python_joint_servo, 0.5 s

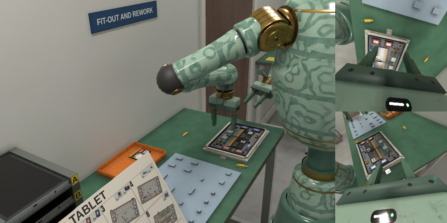R joints 48 5 -57 37 -99 86 -129, 454 28 105, -27 82 -51, 95 31 0, 50. L joints 25 66 -63 134 76 -98 45, 245 269 136, 1 0 -100, 76 64 1, 70. Torso joints 479. Base. Camera -778 769 717, 88 -23 -41, -28 -96 -5
right.servo_j([0.833, 0.091, -0.993, 0.646, -1.724, 1.495, -2.254])
right.gripper.move(0.050)
left.servo_j([0.437, 1.150, -1.101, 2.346, 1.332, -1.707, 0.793])
left.gripper.move(0.070)
torso.move(0.479)
base.move(0.000, 0.000, 0.000)

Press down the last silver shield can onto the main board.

finish()
